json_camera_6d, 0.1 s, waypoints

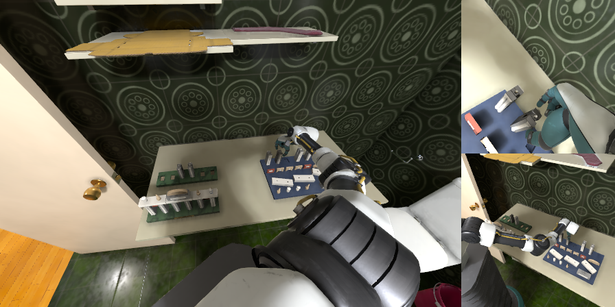R 299 -14 920, 0 69 72, -47 -64 61, 31, tips 15 15 124, 15 79 125, 6 44 74, -10 41 66, -21 39 60. Base. Head -38 46. Camera 764, 0 -69 -72
{"arm": {"position": [0.299, -0.014, 0.920], "rotation": [-0.882, 0.339, -0.328, -0.472, -0.639, 0.608], "gripper": 0.031, "thumb": [0.015, 0.015, 0.124], "index": [0.015, 0.079, 0.125], "middle": [0.006, 0.044, 0.074], "ring": [-0.010, 0.041, 0.066], "little": [-0.021, 0.039, 0.060]}, "base": [0.000, 0.000, 0.000], "head": [-0.664, 0.800]}

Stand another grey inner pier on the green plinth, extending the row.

{"arm": {"position": [0.298, -0.005, 0.928], "rotation": [-0.882, 0.341, -0.326, -0.472, -0.637, 0.609], "gripper": 0.031, "thumb": [0.016, 0.015, 0.124], "index": [0.015, 0.079, 0.125], "middle": [0.006, 0.043, 0.074], "ring": [-0.010, 0.041, 0.066], "little": [-0.021, 0.039, 0.059]}, "base": [0.000, 0.000, 0.000], "head": [-0.656, 0.800]}
